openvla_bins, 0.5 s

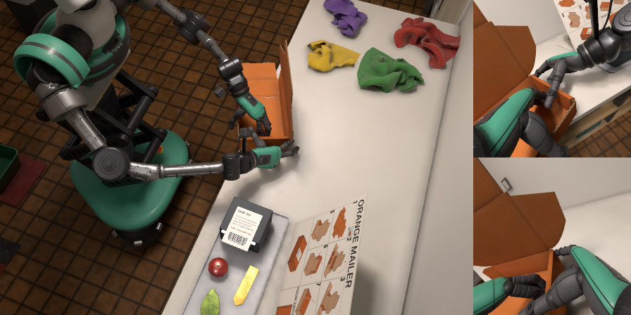R 111 -56 1484, 11 -46 88, 98 20 -2, 96, tips 39 -25 116, 23 111 122, 4 132 119, -10 37 102, -18 34 83. L 34 -79 1511, -17 73 66, -89 -40 21, 96, tips 15 8 122, 21 -106 124, 4 -106 125, -13 -107 122, -28 -104 102. Base. Camera 2073, 0 -54 -84

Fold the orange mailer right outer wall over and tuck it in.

128 128 128 128 128 128 255 128 128 128 128 128 128 128 128 128 127 132 133 128 128 128 128 128 128 128 128 128 255 129 128 128 128 128 128 128 128 128 128 128 128 128 128 128 128 128 128
